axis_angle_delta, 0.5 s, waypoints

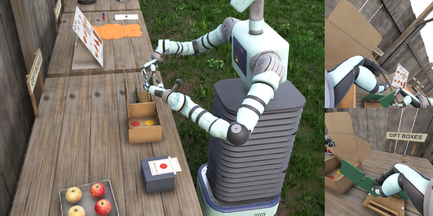R 520 -138 126, -1 67 -74, 100 1 0, 0, tips 13 32 104, 18 42 106, 3 44 105. L 523 27 212, -1 -100 1, -100 1 0, 27, tips 12 -20 104, 18 -59 105, 4 -59 105. Base. Camera 696 1411 1008, -13 -82 -56, -99 15 1

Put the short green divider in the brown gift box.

right position: 0.6 3.9 2.0; rotation: 1.00 -0.01 0.00 20.5; thumb: 0.1 1.0 -0.3; index: -0.1 -0.8 -0.3; middle: 0.0 -0.3 -0.1
left position: 0.8 0.8 -2.3; rotation: -1.00 0.00 0.02 16.6; gripper: 2.6; thumb: 0.0 0.0 0.0; index: 0.0 0.0 0.0; middle: 0.0 0.0 0.0
base: 0.0 0.0 0.0
